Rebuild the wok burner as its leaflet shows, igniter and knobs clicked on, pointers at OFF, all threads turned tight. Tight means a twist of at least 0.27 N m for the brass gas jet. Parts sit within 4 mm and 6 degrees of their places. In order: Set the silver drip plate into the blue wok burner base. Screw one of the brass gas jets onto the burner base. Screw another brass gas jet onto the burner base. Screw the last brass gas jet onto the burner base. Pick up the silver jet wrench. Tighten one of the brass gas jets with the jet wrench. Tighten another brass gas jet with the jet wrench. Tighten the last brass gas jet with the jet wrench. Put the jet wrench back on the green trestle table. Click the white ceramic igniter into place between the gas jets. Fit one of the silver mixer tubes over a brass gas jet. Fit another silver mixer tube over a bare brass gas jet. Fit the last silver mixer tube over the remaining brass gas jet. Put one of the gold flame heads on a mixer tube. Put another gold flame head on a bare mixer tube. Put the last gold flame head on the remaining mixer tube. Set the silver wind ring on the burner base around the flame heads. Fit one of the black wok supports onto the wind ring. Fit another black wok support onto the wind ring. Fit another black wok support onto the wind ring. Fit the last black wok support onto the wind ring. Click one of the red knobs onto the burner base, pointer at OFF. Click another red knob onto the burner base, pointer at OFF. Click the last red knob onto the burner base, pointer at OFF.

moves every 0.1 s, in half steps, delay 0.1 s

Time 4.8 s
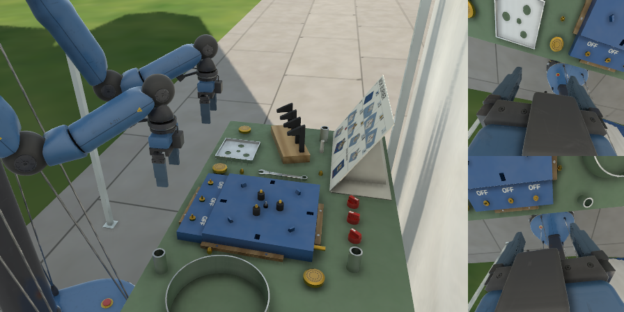C531 R453641464500600500485500401094e383606434 L475641551500600500485500401094e400606535

hold
R496508490500494500500
R491522472500486500500
R482526445500474500500
R473522413500460500500
R467516393500450500500
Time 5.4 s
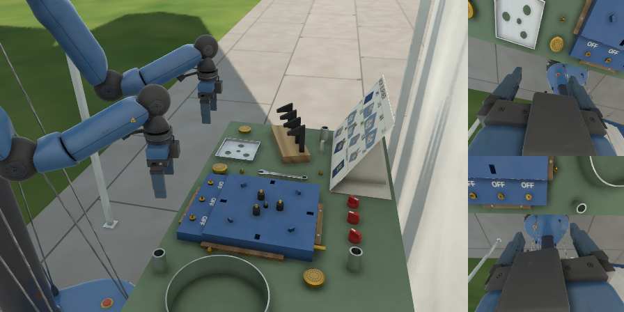C531 R449645452500600500506500400094e376609429 L475641551500600500485500401094e400606535

R464512385500446500500
R464508383500444500500
R464504383498442500500
R464502383498442500500
R462500383498444500500
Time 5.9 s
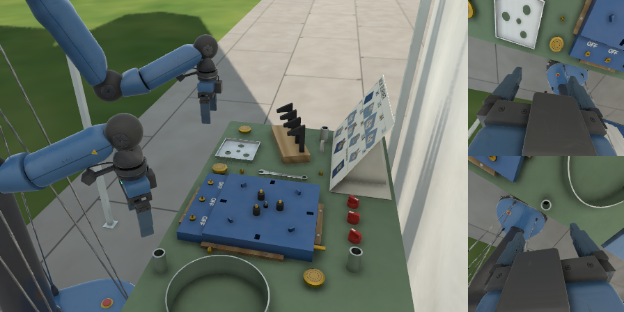C531 R441647423500600501552501415094e365612421 L475641551500600500485500401094e400606535

R464500383498444500500
R464500381498444500500
R464500379498444500500
R464500381498444500500
R464498383498444500500
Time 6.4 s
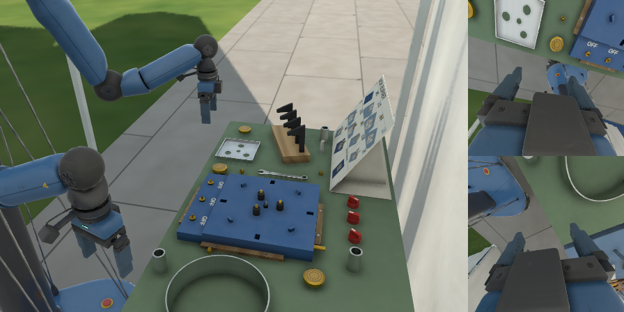C531 R431648390500600501589500454094e359612418 L475641551500600500485500401094e400606535

R466498389496446500500
R473500407496456500500
R480500431498468500500
R489498458498480500500
R495498482
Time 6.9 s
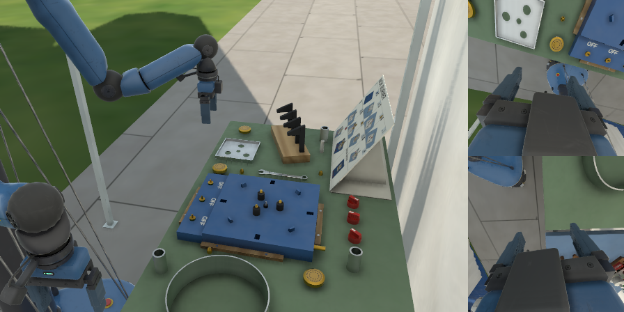C531 R423648365501600501600499494094e362612412 L475641551500600500485500401094e400606535

hold
hold
hold
B501502499
B504507498
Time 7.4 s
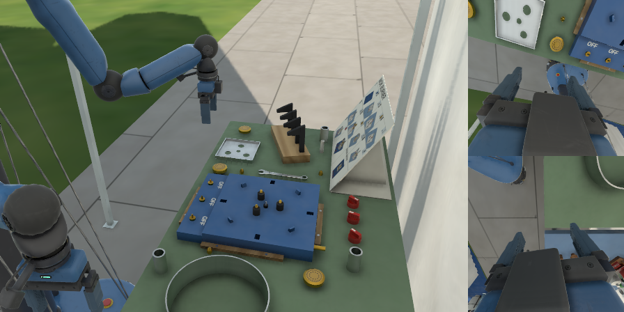C531 R423648364500600500600500495094e362612412 L475641551500600500485500401094e400606535

B509513495
L502502504 B514519492
B518526490
B521532489
B525537487
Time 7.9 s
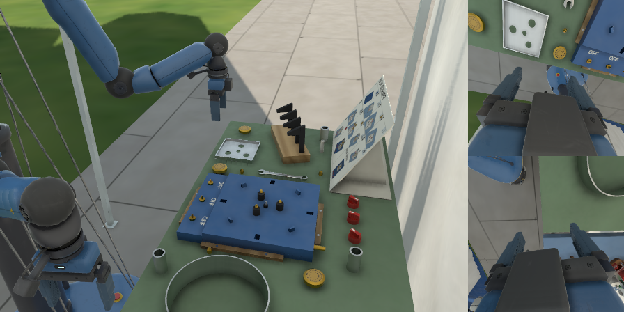C531 R429648372500600500600500491094e370612422 L487641557500600500482500402094e412606544

B528541484
B531545482
B533549482
B535552481
B537553480
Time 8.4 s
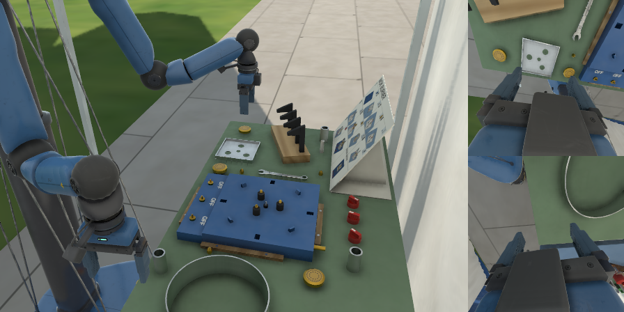C531 R441648387501600500599499485094e384612438 L510640568500600500476500403094e432606557

B538554479
B537554479
B537554479
B536553480
B535551481
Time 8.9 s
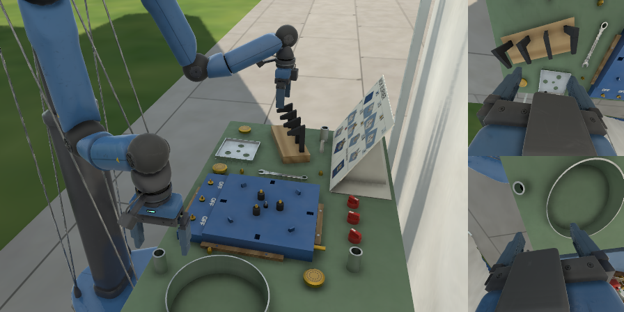C531 R460648406500600500597500477094e406612460 L543641581500600500469500405094e464606576

B533548482
B530544483
B527540485
B524536487
B520530489
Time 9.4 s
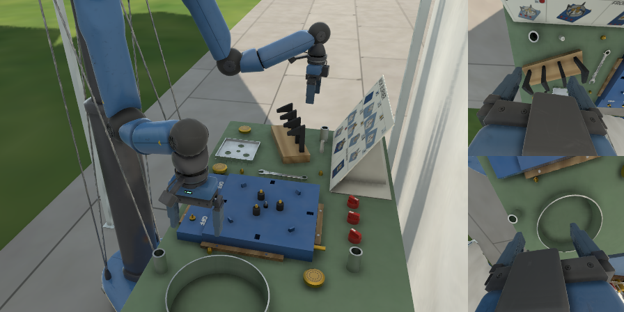C531 R477648421500600500596500471094e429612481 L572641590500600500462500407094e496606591

B516524490
B512518493
B508512496
hold
hold
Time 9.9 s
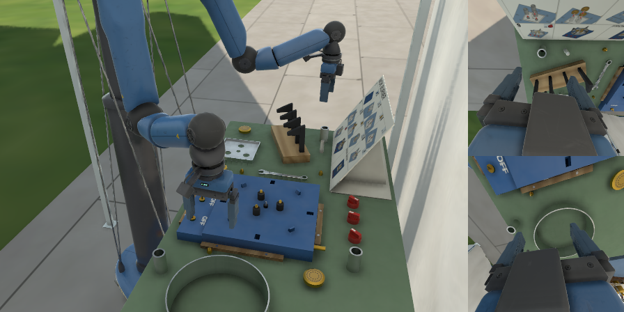C531 R483648426500600500595500469094e436612487 L582641592500600500460500408094e506606596

hold
hold
hold
hold
L488516495
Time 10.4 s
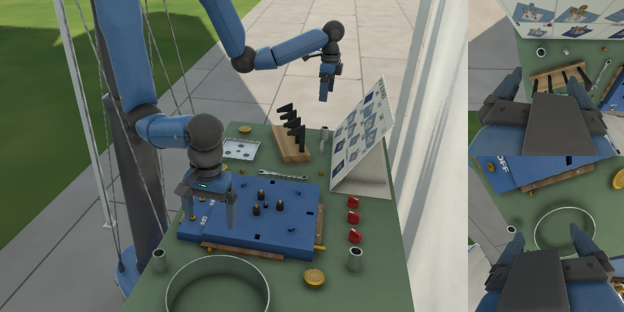C531 R482648425500600500595500469094e436612487 L581641592500600500460500408094e505606595

L467528487500498500460
L436526476500496500460
L410520467500496500460
L394516461500496500500
L392512460500494500500
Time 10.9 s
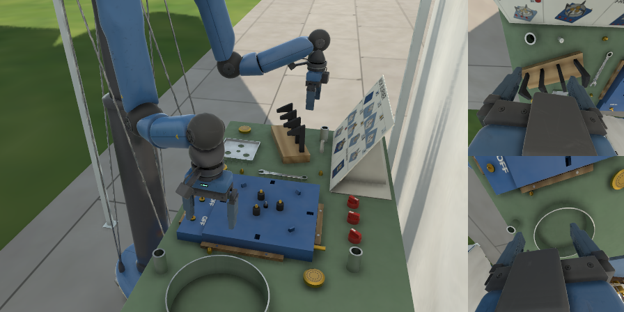C531 R483648425500600500595500469094e436612487 L566647586500600500462500407087e492610595

L392510460498494501460
L393508459498494501463
L391508458
L391508458499496502500
L389512459499494502500
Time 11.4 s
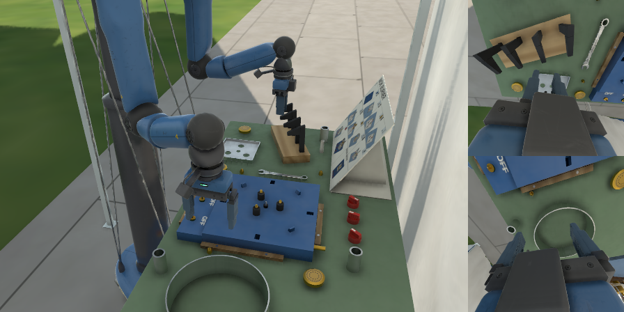C531 R483648425500600500595500469094e436612487 L532649573500600500468500405028e460612601

L391520458501494502500
L395532459498494501500
L402544461498494501500
L410562467
L422580471499496502500
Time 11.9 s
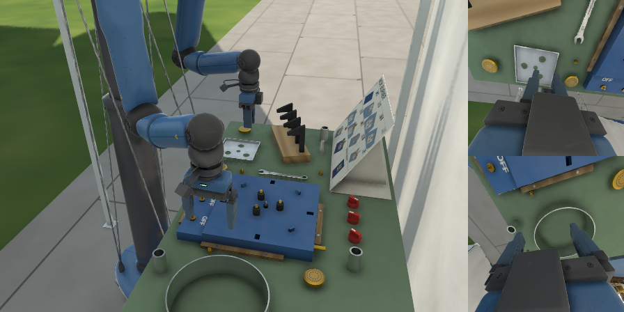C531 R482648425500600500595500469094e436612487 L506658563501600501472501404028e449608616

L443592478
L464594484
L480576489
L492554494
L498528499
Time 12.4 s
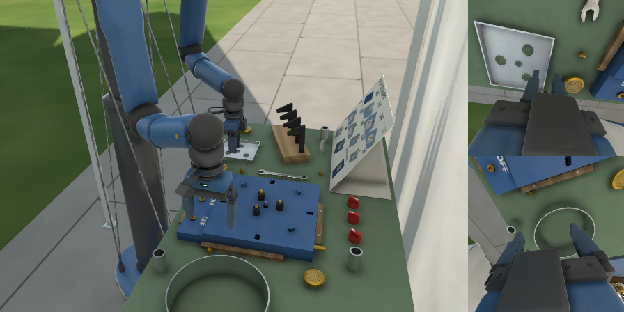C531 R483648425500600500595500469094e436612487 L495680559500600501474501404028e453606625

L500508500
hold
hold
L498510499
L496520499499500498500
L498526499
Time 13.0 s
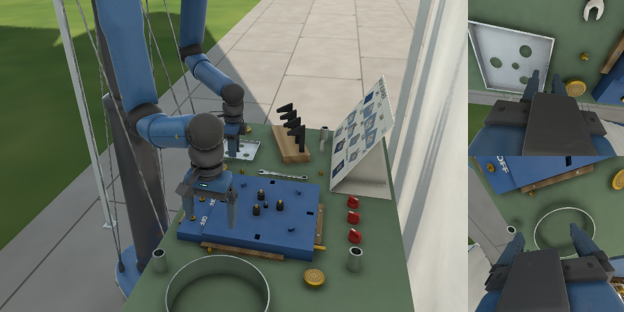C531 R482648425500600500595500469094e436612487 L494684559500600500474500404028e454607625

L500528500
L500520500
L500510500
L500504500
hold
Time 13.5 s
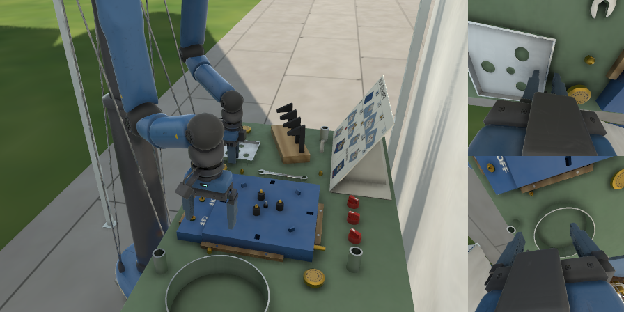C531 R483648425500600500595500469094e436612487 L494689559500600500474500404028e454607624

hold
L500500500500500500472
hold
hold
hold
hold
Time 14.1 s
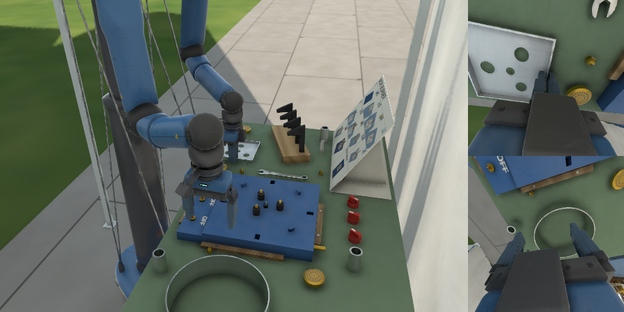C531 R483648425500600500595500469094e436612487 L494690559500600500474500403002e454607624

hold
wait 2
L501476496
L500454487500506500500
L502442464500522500500
L506440438500538500500
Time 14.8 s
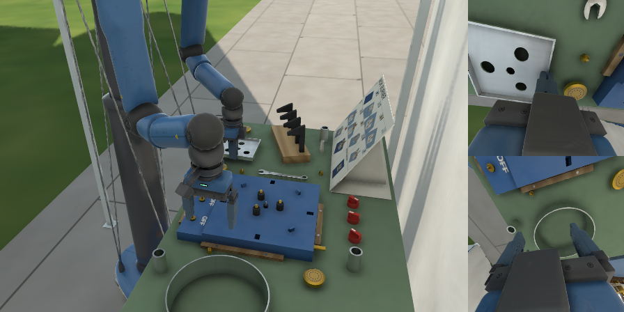C531 R483648425500600500595500469094e436612487 L494685557500600499472500404002e454607625

L510446411500552500500
L511456392500560500500
L511464386502564501500
L511470384502568501500
L510476382500568500500
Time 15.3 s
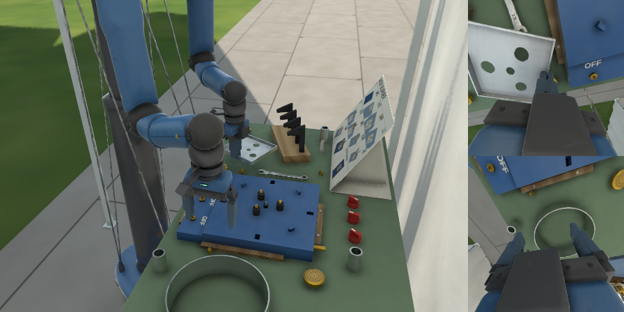C531 R483648425500600500595500469094e436612487 L497671533500600500429500429002e467612607

L511480384500568500500
L512482383500570500500
L512486383499568498500
L512494388498564499500
L509500401498558499500
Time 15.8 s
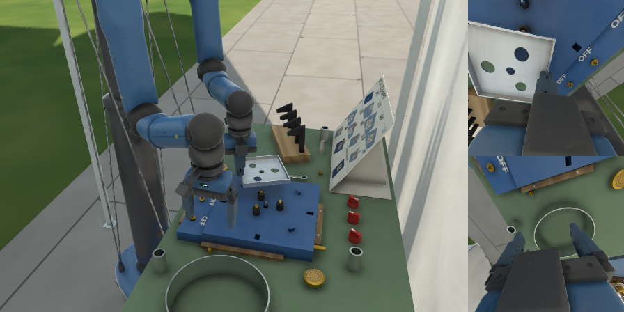C531 R483648425500600500595500469094e436612487 L500666497499600500400499495002e479608570

L506510429499542498500
L504518459499524498500
L504512484498510499500
L501502498
hold
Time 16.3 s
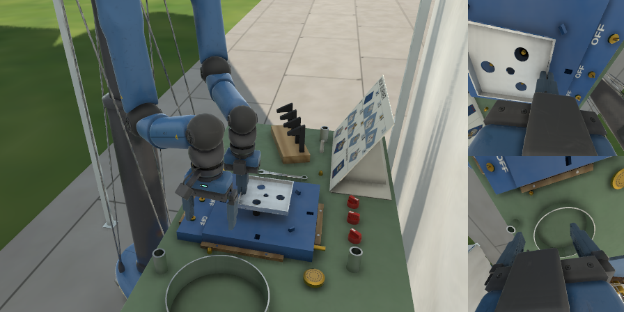C531 R483648425500600500595500469094e436612487 L502669483500600500403500524002e481604560

hold
L500506500
L500512500
L498522501
L498530501
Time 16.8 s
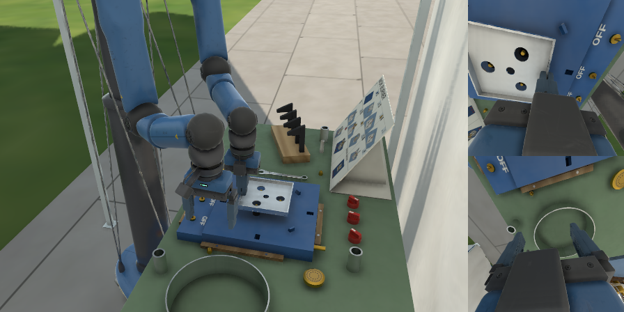C531 R483648425500600500595500469094e436612487 L501671483500600500403500523002e481604560

L501532502
L501530502
L500522500
L500512500
L500504500
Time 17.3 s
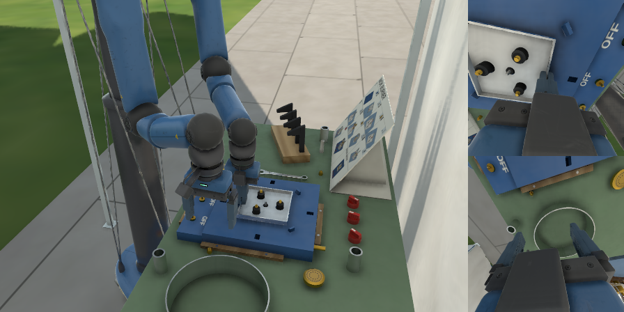C531 R483648425500600500595500469094e436612487 L501679483500600500403500523002e481603558

hold
hold
L498502501502500499512
hold
hold
L501502502
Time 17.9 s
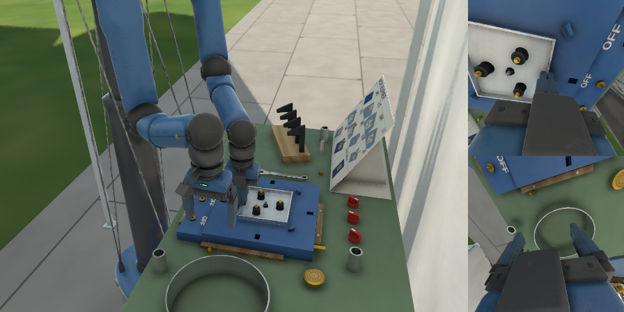C531 R483648425500600500595500469094e436612487 L501680483500600500403500523012e481603558

hold
hold
hold
hold
L499478504500498500500
L499456511500490500518
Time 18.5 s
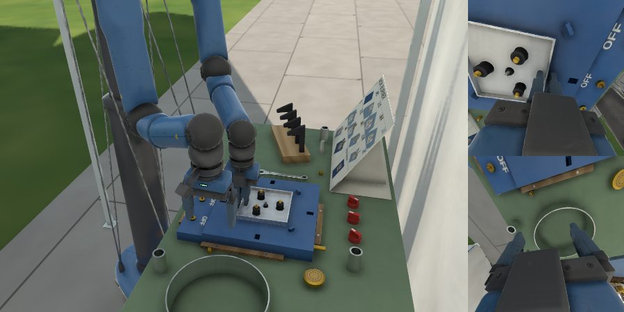C531 R482648425500600500595500469094e436612487 L501679483500600500403500523014e481603558

L500452527500472500500
L501460550500452500500
L501476577500430500500
L500492596501410502500
L499508607501402502500
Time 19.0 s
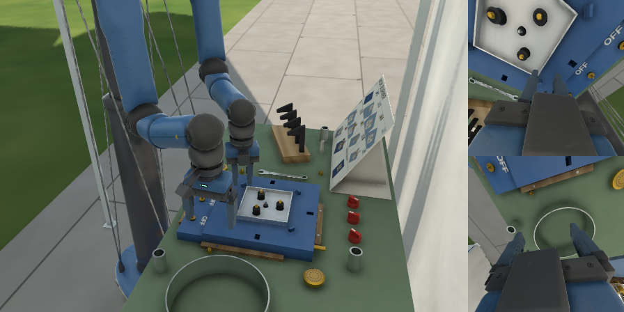C531 R482648425500600500595500469094e436612487 L501669496500600500402500479032e479608571

L500518609500398500500
L500524609500398500500
L501528606500400500500
L499534601502404499500
L499538592502414501500
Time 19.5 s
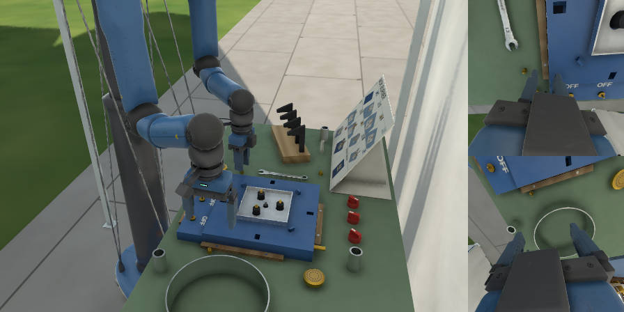C531 R483648425500600500595500469094e436612487 L502675526500600499462499408032e471613597

L500540567500438500500
L501536537500464500500
L501522516500484500500
hold
hold
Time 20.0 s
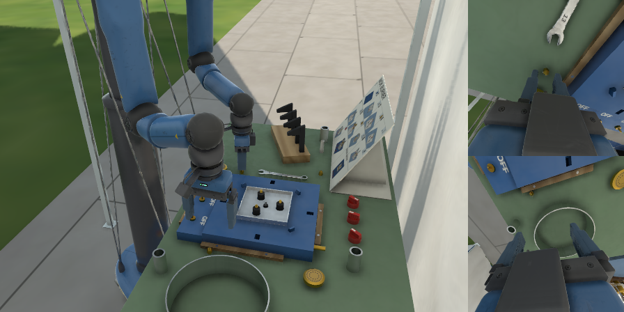C531 R482648425500600500595500469094e436612487 L502683539500600499503499400032e465612609

hold
L500508500
L501518502502502499500
L501524502
L500526500500502500500
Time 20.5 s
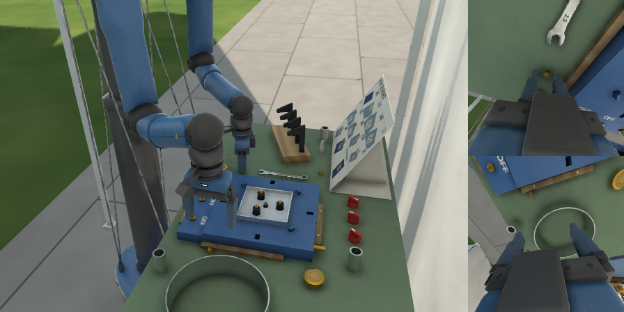C531 R482648425500600500595500469094e436612487 L502686539500600500502500400032e465612608

L500520500
L500512500
hold
hold
L499498498500500500468
hold
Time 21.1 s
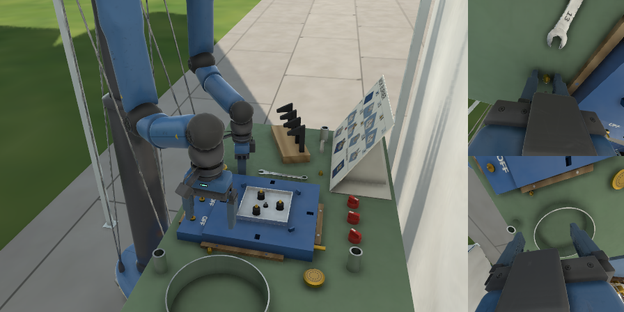C531 R482648425500600500595500469094e436612487 L502690539500600500501500400032e465612607

L500500500
hold
hold
hold
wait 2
L501478498500498500500
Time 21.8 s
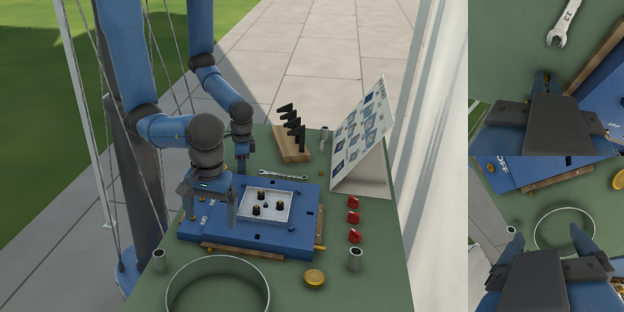C531 R482648425500600500595500469094e436612487 L502690539500600500501500400012e465612607

L502454493500492500500
L505442475500476500500
L511442455500456500500
L521448431500432500500
L526458413500416500500
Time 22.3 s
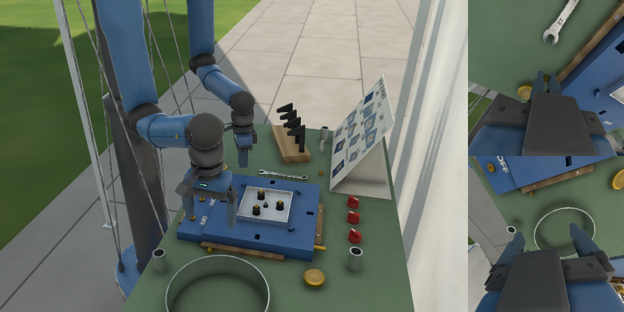C531 R482647425500600500595500469094e436612487 L504677532500600500527500404012e469613601

L525468404501408502500
L525476404500406500500
L526482406500406500500
L526484408498406501500
L526488413498412499500
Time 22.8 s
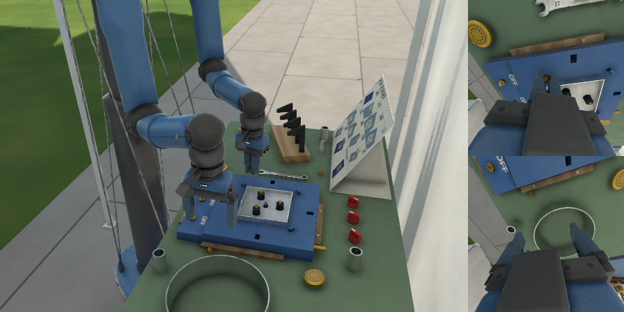C531 R483648425500600500595500469094e436612487 L511670505499600501592501460012e480610576

L522496420499420498500
L517504438500440500500
L511510461498462501500
L505508484498480499500
hold
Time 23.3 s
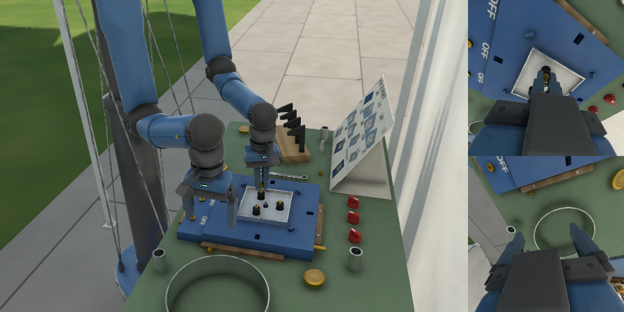C531 R483648425500600500595500469094e436612487 L516671489500600500599500516012e485604562

hold
hold
L500504500
L499508498
L499508498
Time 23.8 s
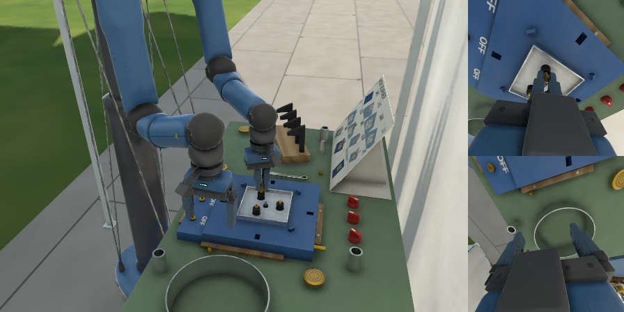C531 R482648425500600500595500469094e436612487 L516671489500600500598500517012e485605562

L498510501
L499508502
L500504500500508500500
L498502501500550500500
L498502501500594500500
